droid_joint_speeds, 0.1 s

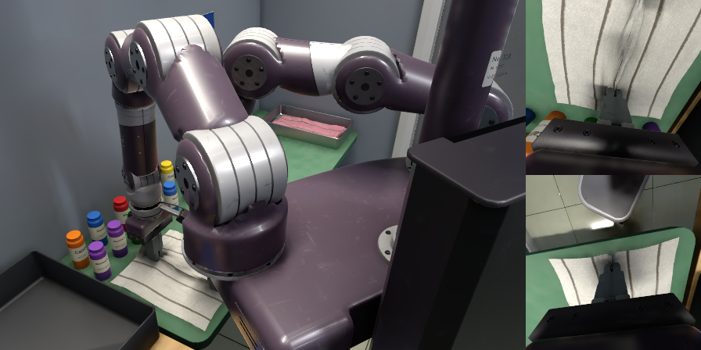R joints -54 75 1 96 0 9 19, 295 129 16, 0 0 -100, -57 82 0, 3. L joints 5 55 39 74 0 12 30, 442 224 19, 1 0 -100, -57 82 0, 2. Torso joints 850. Base. Camera -312 352 706, 74 -40 -54, -47 -88 2

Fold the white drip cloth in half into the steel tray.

[0.00, -0.25, 0.02, 0.21, 0.00, 0.02, 0.01, 0.94, -0.01, -0.29, 0.02, 0.22, 0.00, 0.05, 0.01, 1.00, 0.001, 0.000, 0.000, 0.00]
